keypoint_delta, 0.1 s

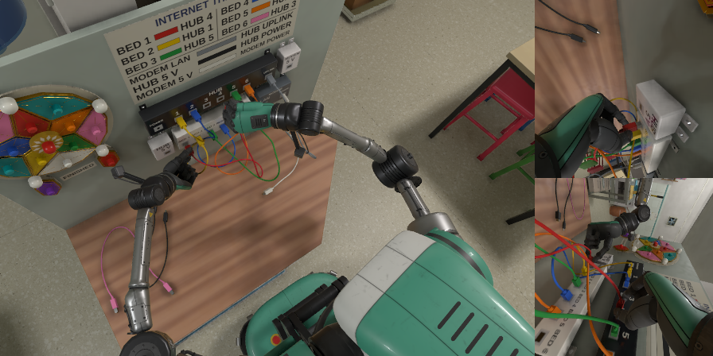R -24 746 502, -51 48 71, -84 -8 -54, 2, tips 18 34 124, 17 59 125, 7 45 63, -10 43 56, -22 42 51. L -139 880 441, 44 7 89, 6 -100 5, 2, tips 15 -34 124, 16 -57 125, 7 -45 63, -10 -43 55, -22 -42 51. Base. Camera 1099, 9 92 39, 100 -9 0

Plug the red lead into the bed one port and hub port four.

R500500500496499497504500502t500529487i505471486m500500500r500500500l500500500 L497500505499503499499494500t500490497i502513495m500500500r500500500l500500500 B500500500
